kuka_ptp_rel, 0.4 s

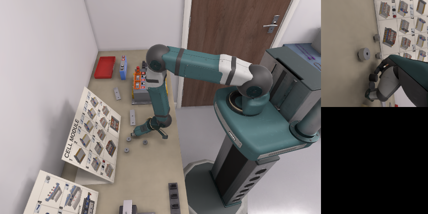R joints 30 78 111 -58 -48, 459 -250 -7, 6 -55 -83, 99 10 0, 17, tips 17 24 107, 17 68 108, 6 44 68. Torso joints 845. Base. Camera 495 425 936, -16 -65 -74, -97 25 -1

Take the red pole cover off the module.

PTP_REL {A1 0.00, A2 -0.67, A3 0.60, A4 0.06, A5 0.00}
GRIP(20.6)
SET_thumb({thumb_x -0.2, thumb_y 2.0, thumb_z 0.0})
SET_middle({middle_x 0.0, middle_y -0.2, middle_z 3.6})
